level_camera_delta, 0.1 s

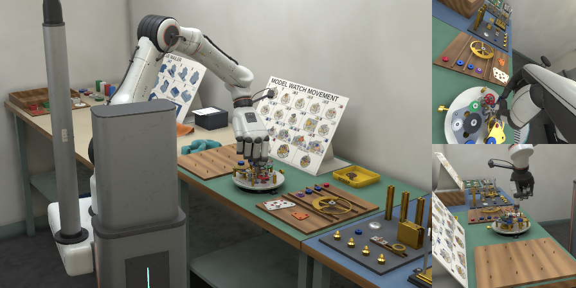R 132 777 1969, -1 100 5, 29 5 -95, 0, tips 25 52 155, 27 78 157, 9 64 89, -15 61 80, -31 60 72. Base. Camera 872, 0 34 94, 100 0 0

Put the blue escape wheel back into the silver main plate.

R500503500500500500501t502511494i502490494m500500500r500500499l501500500 B500500500
